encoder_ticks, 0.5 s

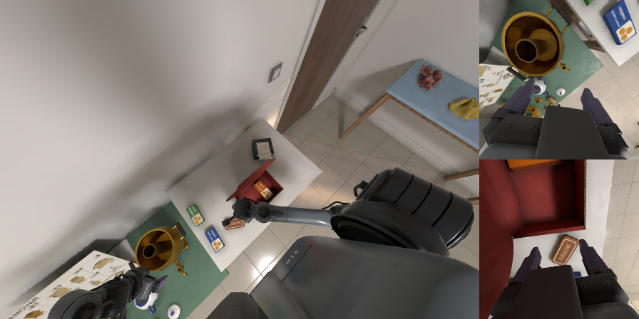R joints -18 15 -39 109 4 -85 127, 231 -85 107, 0 0 -100, -100 -2 0, 77. L joints 41 70 -74 119 -68 -28 71, 300 340 211, 0 0 -100, -86 -50 0, 94. Torso joints 657. Base. Head -43 68. Camera 202 -39 965, 27 -26 -93, -68 -73 0
1840,2222,1606,3287,2090,1076,3487,77,2510,2848,1201,3398,1270,1728,2853,94,657,0,0,2048,1558,2821

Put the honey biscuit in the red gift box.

1908,2147,1474,3123,2311,1148,3757,77,2510,2847,1201,3398,1271,1728,2853,94,657,0,0,2048,1558,2821
